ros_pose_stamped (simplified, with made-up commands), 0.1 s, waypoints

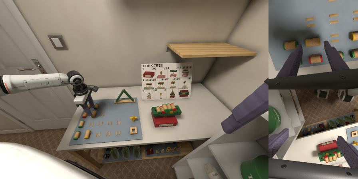R 310 -200 384, 0 0 -100, 0 100 0, 128. L 392 427 68, -1 0 -100, -91 -42 1, 57. Base. Head 20 41. Camera 149 29 572, 71 26 -66, 35 -94 0
right_pose: {position: {x: 0.3097, y: -0.2001, z: 0.3839}, orientation: {x: 0.000, y: -1.000, z: 0.000, w: 0.000}}
right_gripper: {position: 0.1280}
left_pose: {position: {x: 0.3921, y: 0.4274, z: 0.0679}, orientation: {x: 0.842, y: -0.539, z: -0.003, w: 0.002}}
left_gripper: {position: 0.0570}
base: {forward: 0.0000, left: 0.0000, turn_left: 0.000}
head: {pan: 0.354, tilt: 0.714}

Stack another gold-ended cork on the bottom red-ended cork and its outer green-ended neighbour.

right_pose: {position: {x: 0.3108, y: -0.1999, z: 0.3835}, orientation: {x: 0.000, y: -1.000, z: 0.000, w: 0.000}}
left_pose: {position: {x: 0.3924, y: 0.4272, z: 0.0282}, orientation: {x: 0.841, y: -0.541, z: -0.002, w: 0.001}}
base: {forward: -0.0002, left: 0.0000, turn_left: 0.000}
head: {pan: 0.351, tilt: 0.715}
